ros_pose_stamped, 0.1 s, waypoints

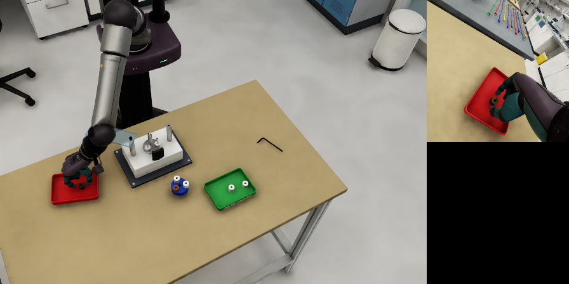R 534 -356 28, 6 3 -100, -19 -98 -4, 17, tips 15 24 124, 16 69 125, 6 43 74, -10 41 66, -21 39 60. Base. Camera 1347 -325 1255, -52 29 -80, 43 90 5
pose: {position: {x: 0.5339, y: -0.3565, z: 0.0285}, orientation: {x: -0.995, y: 0.094, z: -0.028, w: 0.018}}
gripper: {position: 0.0169}
thumb: {thumb_x: 0.0148, thumb_y: 0.0242, thumb_z: 0.1241}
index: {index_x: 0.0155, index_y: 0.0689, index_z: 0.1249}
middle: {middle_x: 0.0061, middle_y: 0.0433, middle_z: 0.0741}
ring: {ring_x: -0.0098, ring_y: 0.0405, ring_z: 0.0660}
little: {little_x: -0.0210, little_y: 0.0387, little_z: 0.0597}
base: {forward: 0.0000, left: 0.0000, turn_left: 0.000}

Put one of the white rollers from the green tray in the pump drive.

pose: {position: {x: 0.5497, y: -0.3210, z: 0.0858}, orientation: {x: -0.995, y: 0.090, z: -0.028, w: 0.014}}
gripper: {position: 0.0090}
thumb: {thumb_x: 0.0152, thumb_y: 0.0308, thumb_z: 0.1231}
index: {index_x: 0.0158, index_y: 0.0639, index_z: 0.1240}
middle: {middle_x: 0.0061, middle_y: 0.0433, middle_z: 0.0733}
little: {little_x: -0.0210, little_y: 0.0397, little_z: 0.0588}
base: {forward: 0.0000, left: 0.0001, turn_left: 0.001}
